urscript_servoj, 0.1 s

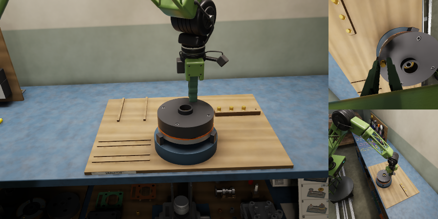R joints 7 36 95 0 49 50, 875 -104 128, 0 0 -100, -84 -54 0, 19. Torso joints 577. Base. Camera 218 -441 538, 71 48 -51, 54 -84 -4
servoj([0.1264, 0.6303, 1.6566, -0.0051, 0.8557, 0.8783])
rq_move(210)
set_torso([0.577])
set_base([0.000, 0.000, 0.0000])

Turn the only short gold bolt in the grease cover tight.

servoj([0.1263, 0.6297, 1.6572, -0.0055, 0.8548, 0.5114])
set_base([0.000, 0.000, -0.0001])
